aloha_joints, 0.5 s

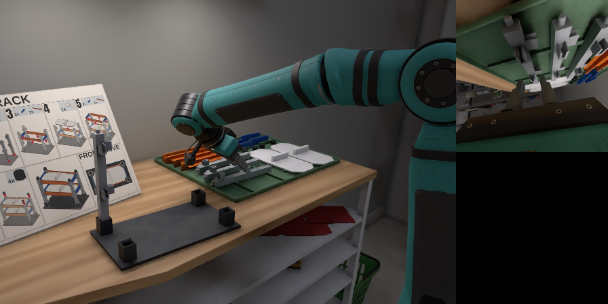R joints 17 3 108 -44 84 113, 563 -313 61, -34 -62 -70, 88 -48 0, 31. Camera 220 653 446, 34 -88 -33, -93 -38 4
[0.293, 0.046, 1.885, -0.774, 1.459, 1.974, 0.28]

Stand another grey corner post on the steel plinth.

[0.292, 0.063, 1.926, -0.779, 1.418, 2.015, 0.28]
